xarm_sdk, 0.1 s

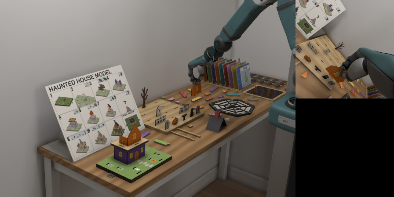R -25 -517 1001, -17 -6 -98, 5 -100 5, 0, tips 15 39 124, 21 54 125, 4 53 125. Base. Camera 1595 494 1620, -73 -58 -35, -63 78 3
arm.set_servo_cartesian([-24.8, -517.3, 1000.8, 177.0, 10.1, 2.1])
arm.set_gripper_position(0)
arm.move_thumb(15.2, 38.8, 123.7)
arm.move_index(21.1, 53.8, 125.3)
arm.move_middle(4.4, 53.0, 125.3)
base.move(0.0, 0.0, 0.0)

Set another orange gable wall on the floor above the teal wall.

arm.set_servo_cartesian([-24.4, -517.2, 1000.9, 177.0, 10.2, 2.1])
arm.move_thumb(15.5, 46.8, 120.9)
arm.move_index(20.3, 49.4, 123.8)
arm.move_middle(4.6, 50.7, 124.4)
base.move(35.3, 0.0, 0.0)
